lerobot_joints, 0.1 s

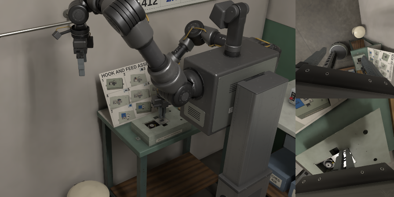R joints 95 -9 -132 89 -47 5 -155, 468 -2 66, 0 0 -100, -28 -96 0, 8. L joints 3 147 3 107 -73 55 -5, 344 495 548, 0 0 -100, 86 -51 0, 110. Torso joints 820. Base. Camera -824 1043 1169, 69 -51 -52, -58 -81 2
{"right_j1.pos": 94.6, "right_j2.pos": -9.0, "right_j3.pos": -132.2, "right_j4.pos": 89.1, "right_j5.pos": -47.1, "right_j6.pos": 5.0, "right_j7.pos": -155.3, "right_grip.pos": 8, "left_j1.pos": 2.8, "left_j2.pos": 146.6, "left_j3.pos": 2.7, "left_j4.pos": 107.0, "left_j5.pos": -72.8, "left_j6.pos": 55.1, "left_j7.pos": -4.6, "left_grip.pos": 100, "t1.pos": 820.2, "forward.pos": 0.0, "left.pos": 0.0, "turn_left.pos": 0.0}

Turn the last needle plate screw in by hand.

{"right_j1.pos": 94.6, "right_j2.pos": -8.9, "right_j3.pos": -132.0, "right_j4.pos": 89.1, "right_j5.pos": -47.4, "right_j6.pos": 5.0, "right_j7.pos": -154.4, "right_grip.pos": 6, "left_j1.pos": 2.8, "left_j2.pos": 146.6, "left_j3.pos": 2.6, "left_j4.pos": 107.0, "left_j5.pos": -72.8, "left_j6.pos": 55.0, "left_j7.pos": -4.6, "left_grip.pos": 100, "t1.pos": 820.2, "forward.pos": 0.0, "left.pos": 0.0, "turn_left.pos": 0.0}
